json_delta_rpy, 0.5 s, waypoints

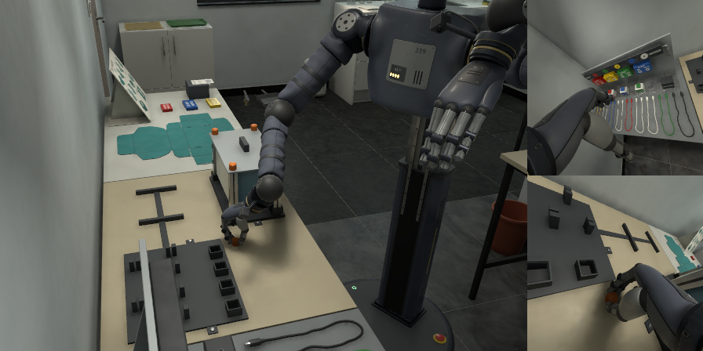R 546 -242 819, 0 0 -100, 28 -96 0, 15, tips 15 30 124, 24 58 126, 6 61 125, -9 40 61, -21 40 55. L 599 330 1325, 0 0 -100, -100 0 0, 96, tips 15 12 123, 21 -106 124, 4 -106 125, -13 -107 122, -28 -104 102. Base. Camera 1279 595 1638, -63 -62 -48, -70 71 1

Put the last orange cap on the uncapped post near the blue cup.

{"right": {"position": {"x": -1.9, "y": -0.1, "z": 45.2}, "grip": 0.00, "thumb": {"thumb_x": 2.0, "thumb_y": 14.0, "thumb_z": -4.0}, "index": {"index_x": -2.2, "index_y": -8.4, "index_z": -2.9}, "middle": {"middle_x": 0.0, "middle_y": -6.0, "middle_z": -2.0}, "ring": {"ring_x": -0.5, "ring_y": 0.5, "ring_z": -3.5}, "little": {"little_x": -0.2, "little_y": 1.3, "little_z": -3.4}}, "left": {"position": {"x": 0.0, "y": -0.2, "z": 0.0}}, "base": {"forward": -0.2, "left": 0.0, "turn_left": 0.0}}
